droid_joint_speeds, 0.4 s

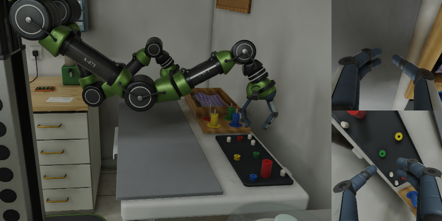R joints 4 48 72 -16 -83 -158, 759 -304 122, -2 1 -100, -87 50 2, 38, tips 0 -28 145, 12 27 146, -12 27 147. L joints -15 14 123 -10 -97 -169, 530 122 80, 0 0 -100, 100 1 0, 19, tips 0 18 145, 12 -17 146, -12 -17 146. Torso joints 548. Base. Camera 342 -1245 513, 12 93 -34, 99 -12 2

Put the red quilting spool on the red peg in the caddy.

[0.26, 0.02, -0.08, 0.16, 0.13, -0.20, 0.70, 0.000, 0.000, 0.000, 0.000, 0.000, 0.000, 0.000, 0.000, 0.000, 0.00, 0.00, 0.00, 0.00, 0.00, 0.00, 0.85, 0.000, 0.000, 0.000, 0.000, 0.000, 0.000, 0.000, 0.000, 0.000, 0.000, 0.000, 0.000, 0.000]
